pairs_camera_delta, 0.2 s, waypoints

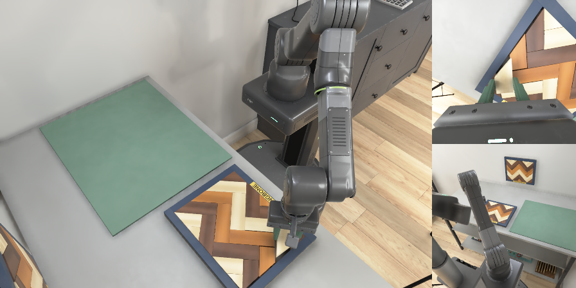R 177 233 847, 0 67 75, -99 -13 11, 38. Base. Camera 855, 0 -67 -74

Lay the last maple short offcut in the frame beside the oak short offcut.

position x=+1 y=+7 z=+8 rotation rx=+0.1 ry=-2.9 rz=-3.3 grip=-9
